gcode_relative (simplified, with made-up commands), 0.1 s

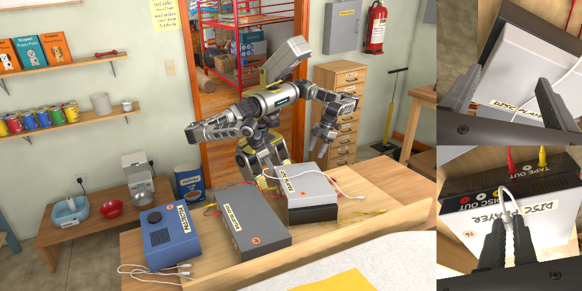R 361 -360 222, 22 33 -92, -84 54 0, 10. L 401 -104 199, -13 -37 -92, 94 -35 1, 65. Base. Camera 1094 -1131 897, -72 51 -47, 61 78 -10

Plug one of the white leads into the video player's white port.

T1 G91 G1 X-1.2 Y-1.4 Z-26.8 A0.0 B0.0 C0.0 S0.2
T2 G91 G1 X2.9 Y-23.4 Z-5.2 A-1.4 B0.8 C0.1 S87.6
